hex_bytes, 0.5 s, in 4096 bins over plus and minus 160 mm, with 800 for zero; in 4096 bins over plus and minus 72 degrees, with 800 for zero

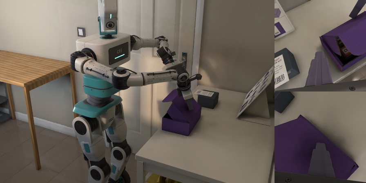R 296 726 1495, 29 88 36, 13 34 -93, 0. L 293 685 1714, 51 69 -52, -76 8 -64, 0. Base. Camera 1694, 0 39 92, 100 0 0

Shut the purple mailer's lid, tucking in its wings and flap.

800800800800800800FFF979C7861573C6A4891FFB800800800
